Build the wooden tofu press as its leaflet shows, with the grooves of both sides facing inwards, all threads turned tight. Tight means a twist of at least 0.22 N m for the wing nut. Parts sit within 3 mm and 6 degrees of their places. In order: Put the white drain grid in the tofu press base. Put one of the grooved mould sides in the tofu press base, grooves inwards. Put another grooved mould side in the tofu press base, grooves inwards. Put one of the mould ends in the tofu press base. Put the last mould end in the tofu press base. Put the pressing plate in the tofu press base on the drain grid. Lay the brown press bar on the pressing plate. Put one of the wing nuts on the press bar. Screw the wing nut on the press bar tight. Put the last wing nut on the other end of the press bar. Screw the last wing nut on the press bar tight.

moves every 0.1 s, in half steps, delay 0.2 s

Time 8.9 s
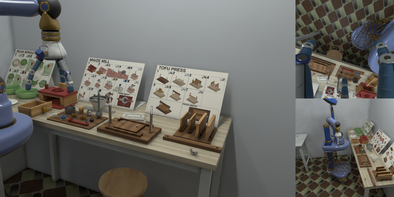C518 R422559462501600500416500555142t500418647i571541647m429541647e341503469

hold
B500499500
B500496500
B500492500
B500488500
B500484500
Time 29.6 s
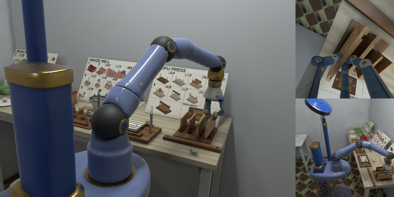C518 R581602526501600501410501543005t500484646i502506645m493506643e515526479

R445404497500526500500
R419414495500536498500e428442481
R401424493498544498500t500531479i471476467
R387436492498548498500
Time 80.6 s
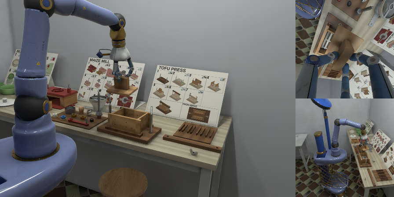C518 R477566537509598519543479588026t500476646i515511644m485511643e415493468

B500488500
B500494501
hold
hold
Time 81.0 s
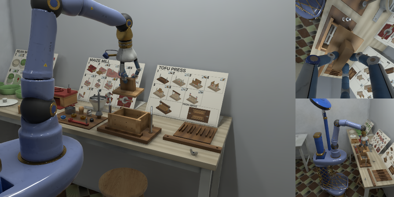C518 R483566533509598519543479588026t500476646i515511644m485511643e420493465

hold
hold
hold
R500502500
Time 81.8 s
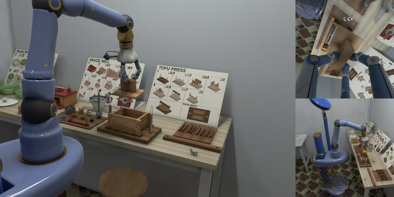C518 R484570532508599515544484588026t500476646i515511644m485511643e421494469

R511576491487502507500
R505554493492502503500
R502526496
hold
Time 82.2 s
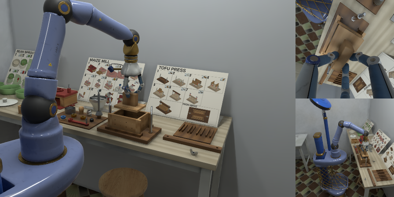C518 R486585531503600505546494589026t500476646i515511644m485511643e424498479

hold
hold
R498506500498500500500
R500514500
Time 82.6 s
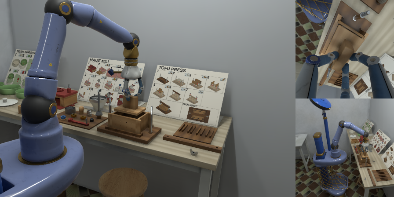C518 R486586530503600505546494589026t500476646i515511644m485511643e424498479

R500516502
R500512500
R500510500
R500512500
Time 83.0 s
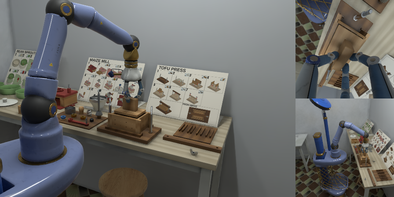C518 R486589531503600504546495589026t500476646i515511644m485511643e425499481

R500520500
R500528500
R500532500
R500534498
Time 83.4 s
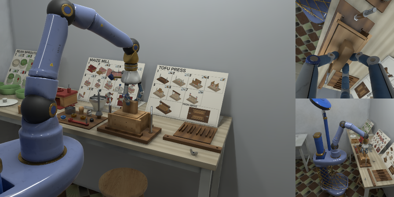C518 R486594531503600504546495589026t500476646i515511644m485511643e426499483

R500532498
R500530500500500500500
R500524500
R500518500
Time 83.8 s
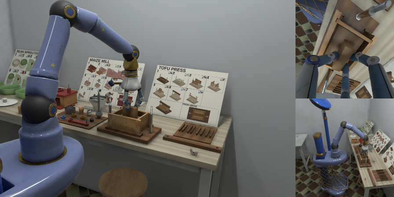C518 R486601531503600504546496589026t500476646i515511644m485511643e427501485

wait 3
Rt500508497
R498498498t500503498i502498500m498498500
Rt500495500i510503502m490503502
Rt500489501i516506503m484506503
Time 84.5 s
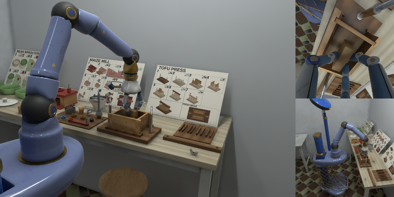C518 R486603531503600504545496589025t500476646i515511644m485511643e427501486

Rt500489501i516507503m484507503
Ri510505501
Ri504502500m496502500
hold
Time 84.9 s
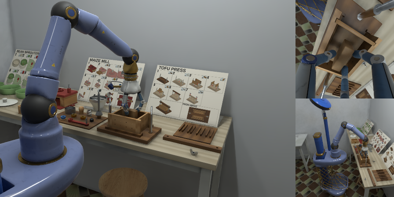C518 R486603530503600504545496589054t500465647i530517647m470517646e427501486

hold
hold
hold
R500500498
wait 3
R502478500t500495500i505503500m495503500
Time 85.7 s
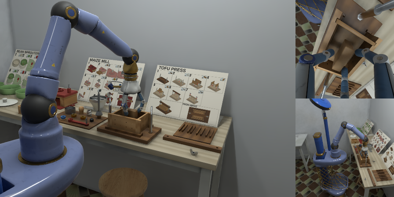C518 R486603530503600504545495589058t500463647i532518646m468518646e427501486

R508454497
R527434489
R550428481498500502500
R582434470
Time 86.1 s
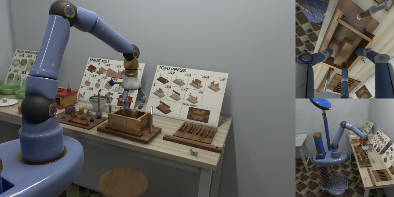C518 R488595529503600504545495589067t500459647i536521646m464521646e427500483

R605450460e544520520
R618472453
R624492452498498500500
R626510450
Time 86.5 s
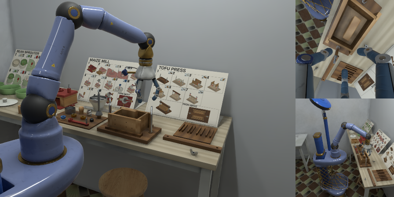C518 R508584521502600503545497589068t500458647i537521646m463521646e435503486

R624526450
R620542453
R614556455500498500500
R605574458
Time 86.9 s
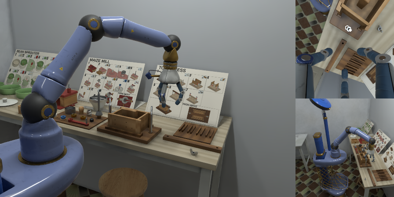C518 R533588511501600501545498590068t500458647i537521646m463521646e455515489

R591588463500500498500
R570600471
R550604479e547564504
R529586489
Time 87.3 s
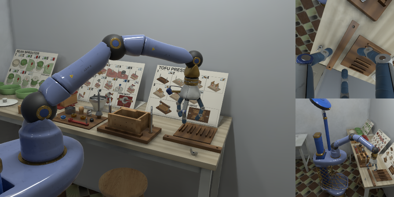C518 R552605503500600500544500590068t500458647i537521646m463521646e473531488

R512560497
R502532498
hold
R500502500
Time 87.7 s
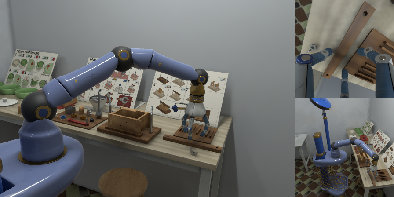C518 R556619502501600501544499590068t500458647i537521646m463521646e477538489

hold
R500502500t500503500i498499500m502499500
R498516500t500505500i496498500m504498500
R498530500498498498500t500505500
R498536500t500505500i496498500m504498500
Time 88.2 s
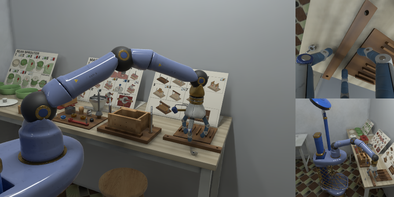C518 R556619502501600501544499590066t500460647i536521646m464521646e477539489

R500532500t500504500i496498500m504498500
R500520500t500503500i496498500m504498500
R500508500t500502500i498499500m502499500
Rt500506499i494496499m506496499
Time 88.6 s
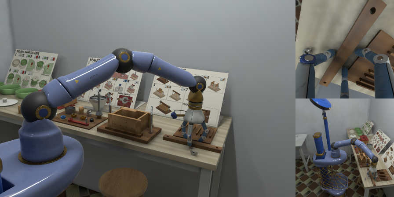C518 R556626502502600500543499590055t500466647i531518646m469518646e478541490

Rt500501500i499499500m500499500
Rt500505499i495497499m505497499
Rt500509497i490494497m509495497
Rt500512496i487492495m513493495
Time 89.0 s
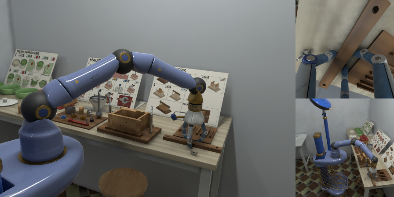C518 R556627502502600500543499590047t500469646i527516646m472516646e478541490

Rm510494496
R500494500t500511497i493493498m507493498
R500476500t500512496i497494499m503493499
R500454500t500513496i499493499m501493499
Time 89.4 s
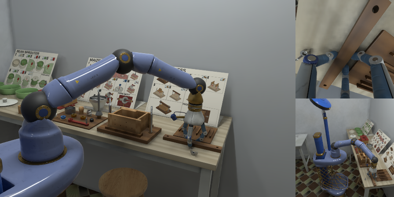C518 R556627502502600500543499590033t500472646i518513643m481514643e478541490

R500422500t500512496m501492499
R498396500
R492378503t500511496i499492498m501491498
R481376508i495494497m505494497
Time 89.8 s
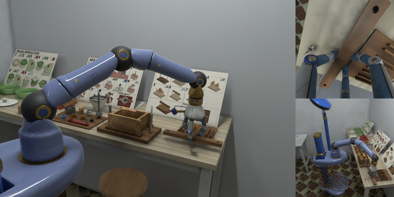C518 R556615502502600500543499590032t500472646i517513644m482513644e476535488

R459382518
R440392528e444444507
R419408534e429438513
R403426541500502502500
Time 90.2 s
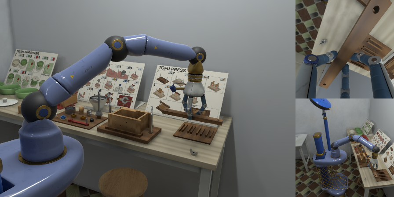C518 R550590504503600500543499590032t500472646i517513644m483513644e467524487

R392446544
R384462547
R380480549
R378494551
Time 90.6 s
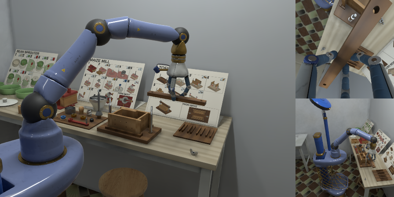C518 R533577512503600501544498590031t500472646i517513644m483513644e453513488

R378508549i497493498
R380518549498502502500
R390530544
R403540539i496494498
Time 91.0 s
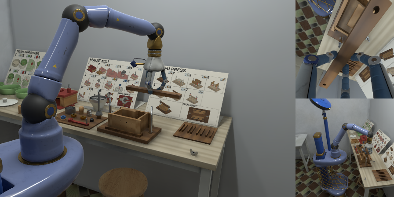C518 R505576523502600501544498590031t500472646i517513644m483513644e431501483

R432540526
R461536516
R484522505
hold
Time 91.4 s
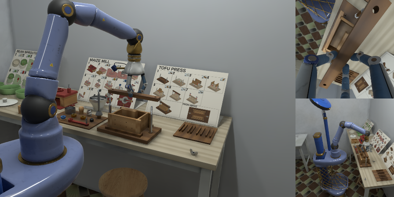C518 R487584531502600500545499589031t500472646i517513644m483513644e425499481

hold
hold
R500504500
R498510498
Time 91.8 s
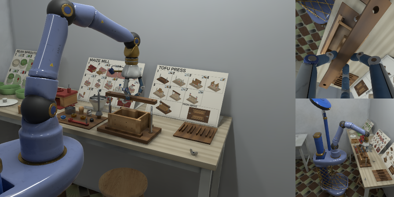C518 R486586531502600501545499589031t500472646i517513644m483513644e425499482

R498512498
R500510498e497504510
R500508500e497504512
R500508500e501502508
